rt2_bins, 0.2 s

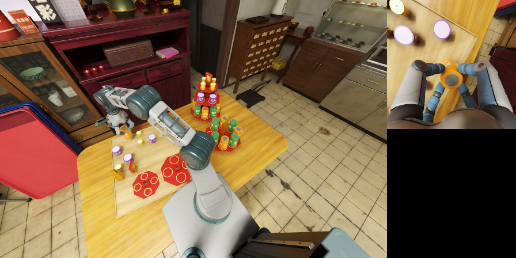R 686 234 896, 11 5 -99, 89 -44 7, 47, tips 0 -32 157, 33 0 157, 0 33 157, -33 0 158. Base. Camera 5 124 1545, 54 -32 -78, -51 -86 0

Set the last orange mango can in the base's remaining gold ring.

0 111 95 138 128 129 134 205 128 128 128 128 128 128 128 128 128 128 128 128 128 128 128
